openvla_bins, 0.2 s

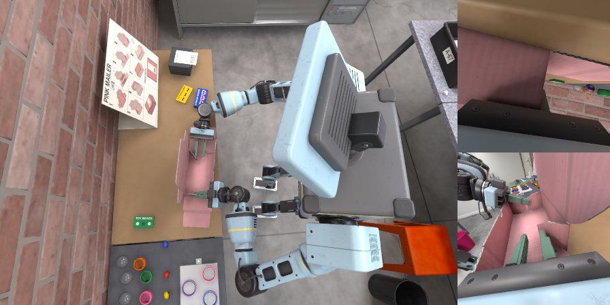R -138 8 1093, -11 99 -1, -99 -11 -2, 24. L -143 190 1031, -91 7 41, -6 96 -29, 2. Base. Camera 1092, 6 -29 -96

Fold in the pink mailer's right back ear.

113 130 126 128 128 128 57 128 128 128 128 128 128 1 128 128 128
